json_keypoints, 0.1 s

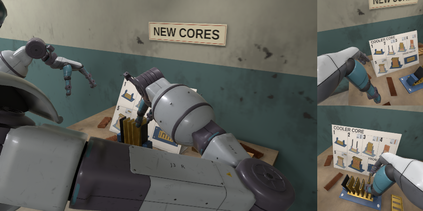R 666 -36 175, -9 44 -90, 99 -5 -13, 20, tips 22 30 153, 23 85 154, 9 56 78. L 663 334 254, 0 -42 -91, -100 0 0, 119, tips 21 14 152, 30 -130 154, 6 -130 154. Base. Camera -34 -603 612, 76 53 -38, 57 -82 -1
{"right": {"points": [677.0, -87.8, 282.0, 645.8, -34.6, 177.1, 685.7, -36.6, 172.0], "thumb": [21.7, 29.8, 153.2], "index": [22.6, 84.8, 154.4], "middle": [8.9, 56.1, 78.2]}, "left": {"points": [663.3, 384.6, 363.0, 594.0, 334.4, 253.8, 733.0, 333.7, 254.4], "thumb": [21.4, 13.5, 151.9], "index": [29.9, -129.6, 153.6], "middle": [5.8, -130.1, 154.5]}, "base": [0.0, 0.0, 0.000]}

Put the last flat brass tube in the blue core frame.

{"right": {"points": [653.2, -87.8, 276.3, 639.0, -35.1, 168.7, 663.8, -36.3, 167.8], "thumb": [22.5, 42.6, 150.4], "index": [24.1, 72.1, 151.6], "middle": [8.9, 56.2, 78.1]}, "left": {"points": [663.1, 384.5, 363.1, 593.7, 334.4, 254.0, 732.7, 333.7, 254.5], "thumb": [21.3, 13.5, 151.9], "index": [29.9, -129.5, 153.6]}, "base": [0.1, 0.0, 0.000]}
